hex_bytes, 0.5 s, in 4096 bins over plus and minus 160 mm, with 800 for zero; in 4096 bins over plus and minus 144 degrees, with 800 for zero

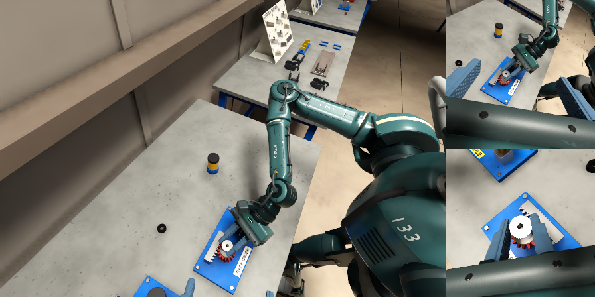R 61 648 232, -60 70 -39, -54 0 84, 29. L 39 410 72, 17 44 88, 98 -9 -15, 110. Base. Camera 736, 6 74 67, 100 -7 0

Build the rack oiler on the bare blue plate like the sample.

7A4802858800800800CCA800800800800800800000800800800
